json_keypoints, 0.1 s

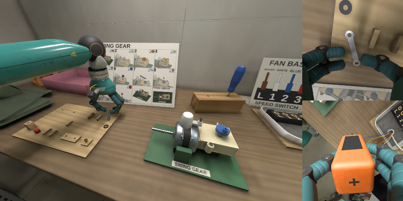R 341 -334 318, 2 1 -100, 67 -75 1, 35, tips 0 -26 145, 12 26 146, -12 27 147. L 511 213 24, -1 0 -100, -2 100 0, 22, tips 0 20 130, 12 -19 131, -12 -19 130. Base. Head 5 32. Camera 197 8 287, 84 8 -53, 9 -100 0
{"right": {"points": [338.2, -334.6, 438.1, 322.6, -313.2, 317.8, 359.6, -354.6, 318.5], "thumb": [0.0, -25.9, 144.7], "index": [11.5, 26.4, 146.2], "middle": [-11.5, 27.0, 146.6]}, "left": {"points": [512.5, 212.8, 144.1, 511.0, 233.9, 24.1, 511.8, 192.0, 24.1], "thumb": [0.0, 20.2, 129.7], "index": [11.5, -19.0, 130.5], "middle": [-11.5, -18.5, 130.3]}, "base": [0.0, 0.0, 0.000], "head": [0.094, 0.560]}

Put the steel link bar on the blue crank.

{"right": {"points": [338.0, -334.4, 439.2, 327.3, -318.6, 319.0, 354.4, -348.9, 319.5], "thumb": [0.0, 3.6, 132.0], "index": [11.5, 0.5, 136.3], "middle": [-11.5, 2.1, 137.7]}, "left": {"points": [512.5, 212.7, 132.9, 511.1, 233.6, 12.9, 511.8, 192.0, 12.9], "thumb": [0.0, 19.9, 129.9], "index": [11.5, -19.2, 130.4], "middle": [-11.5, -18.7, 130.2]}, "head": [0.092, 0.559]}
